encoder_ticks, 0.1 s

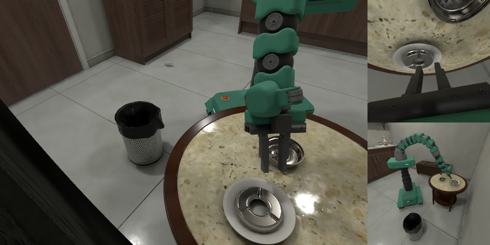R joints -78 25 17 18 87 4 -124, 349 658 588, 8 58 -81, -99 14 0, 26. Torso joints 218. Camera 576 913 976, -10 -74 -67, -99 16 -3
1159,2331,2242,2258,3043,2097,643,26,218

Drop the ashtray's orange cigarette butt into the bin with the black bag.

1215,2325,2225,2271,2975,2115,604,26,218
